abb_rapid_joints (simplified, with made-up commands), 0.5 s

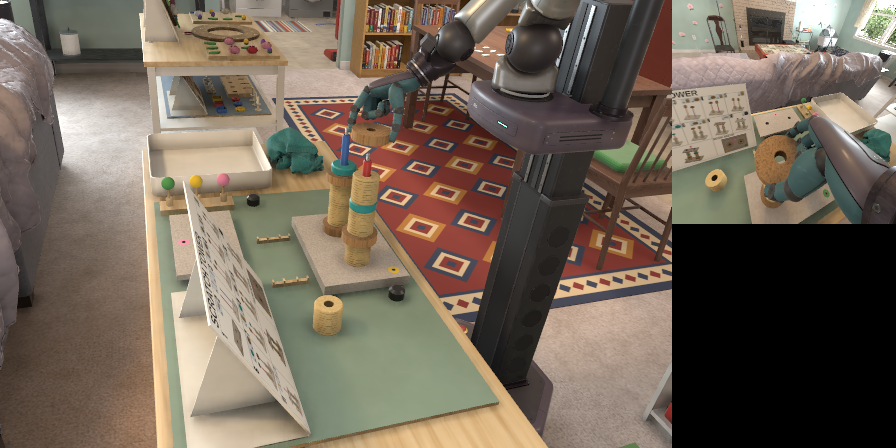R joints -72 29 -63 139 -13 -15 87, 452 74 357, 31 35 -88, 75 -66 0, 49, tips 15 3 125, 15 91 126, 7 44 63, -10 42 56, -22 41 51. Torso joints 854. Base. Camera 881 1063 773, -30 -81 -51, -95 31 8
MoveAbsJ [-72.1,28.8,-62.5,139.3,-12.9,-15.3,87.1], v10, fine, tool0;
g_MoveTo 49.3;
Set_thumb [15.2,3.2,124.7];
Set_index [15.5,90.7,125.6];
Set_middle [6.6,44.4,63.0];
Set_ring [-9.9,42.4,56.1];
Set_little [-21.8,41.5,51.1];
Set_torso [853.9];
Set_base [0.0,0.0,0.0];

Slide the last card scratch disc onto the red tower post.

MoveAbsJ [-68.6,33.3,-58.5,139.7,-11.3,-19.2,88.7], v40, fine, tool0;
g_MoveTo 34.0;
Set_thumb [15.9,15.1,124.8];
Set_index [15.1,80.1,126.6];
Set_ring [-10.4,41.8,56.7];
Set_little [-21.5,41.5,51.0];
